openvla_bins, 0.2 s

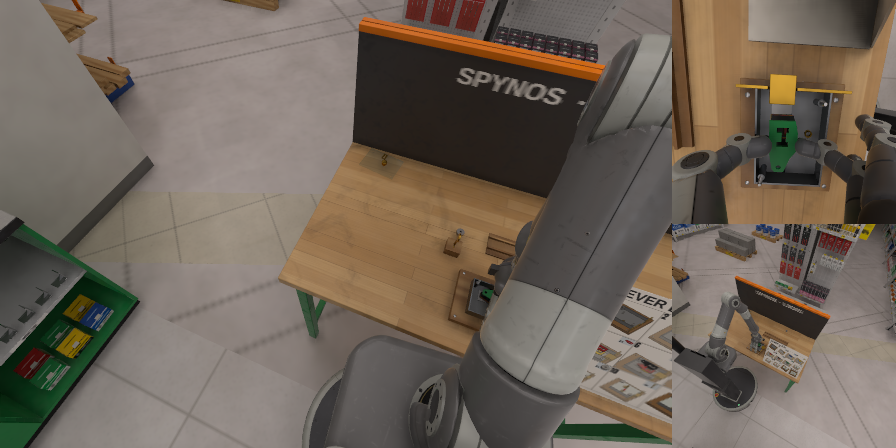R 444 201 851, 12 57 81, -38 78 -50, 27, tips 0 -27 158, 30 100 173, 0 23 160, -30 100 173. Base. Head 17 58. Camera 1735, 0 -54 -84

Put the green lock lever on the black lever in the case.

128 130 131 128 128 128 21 128 128 128 128 128 128 128 128 128 128 128 128 128 128 128 128 128
